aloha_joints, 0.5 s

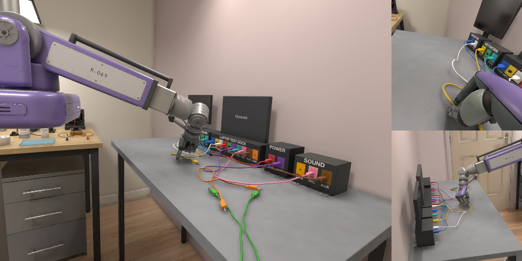R joints 7 70 45 44 -77 -73, 517 85 19, -32 18 -93, 48 87 0, 0, tips 18 42 122, 17 52 120, 7 33 71, -8 29 64, -17 31 56. Torso joints 682. Base. Camera 285 -716 248, 35 93 -14, 94 -34 5
[0.115, 1.216, 0.045, 0.760, -1.352, -1.277, 0.00, 0.018, 0.042, 0.122, 0.017, 0.052, 0.120, 0.007, 0.033, 0.071, -0.008, 0.029, 0.064, -0.017, 0.031, 0.056, 0.682, 0.000, 0.000, 0.000]

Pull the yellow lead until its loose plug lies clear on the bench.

[0.121, 1.216, 0.043, 0.759, -1.356, -1.281, 0.00, 0.017, 0.056, 0.116, 0.020, 0.038, 0.114, 0.007, 0.033, 0.070, -0.008, 0.029, 0.062, -0.016, 0.031, 0.058, 0.682, 0.000, 0.000, -0.001]
